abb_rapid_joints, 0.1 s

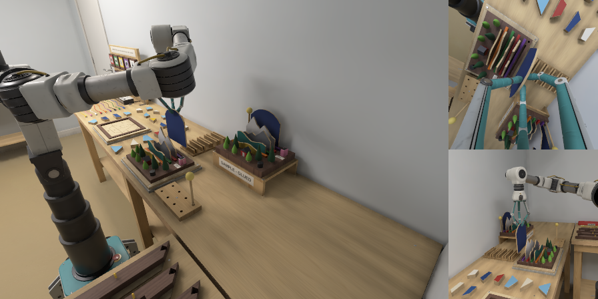R joints 100 43 -82 101 -83 101 -120, 483 -125 225, 3 0 -100, 100 -1 3, 13, tips 0 -7 199, 14 6 200, -14 7 200. Torso joints 383. Base. Camera 31 -996 554, 56 67 -48, 76 -65 -2
MoveAbsJ [100.0,42.6,-82.4,101.4,-82.7,101.1,-119.7], vmax, fine, tool0;
g_MoveTo 12.5;
Set_thumb [0.0,-7.4,199.1];
Set_index [13.9,6.2,199.9];
Set_middle [-13.6,7.0,199.7];
Set_torso [382.8];
Set_base [0.0,0.0,0.0];

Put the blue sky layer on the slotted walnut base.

MoveAbsJ [98.4,44.1,-82.5,105.9,-81.9,100.4,-116.8], vmax, fine, tool0;
g_MoveTo 0.0;
Set_thumb [0.0,2.9,195.4];
Set_index [9.6,-2.6,197.2];
Set_middle [-9.0,-1.5,197.1];
Set_base [0.0,-0.1,0.0];
